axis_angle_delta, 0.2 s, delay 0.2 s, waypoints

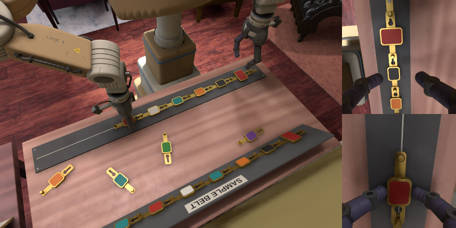R 281 -295 21, 0 0 -100, -100 1 0, 33, tips 0 -25 146, 0 24 146. L 297 142 135, 0 0 -100, 100 -1 0, 43, tips 0 30 146, 0 -30 146. Base. Camera 653 -319 644, -45 23 -86, 44 90 1

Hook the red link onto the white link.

right position: 0.0 -0.1 0.2; gripper: 4.5; thumb: 0.0 -0.8 0.0; index: 0.0 0.6 0.0
left position: 0.0 0.0 0.0; rotation: 0.04 -0.17 0.98 0.8; gripper: 4.3; thumb: 0.0 0.0 0.0; index: 0.0 0.0 0.0
base: 0.0 0.1 0.0
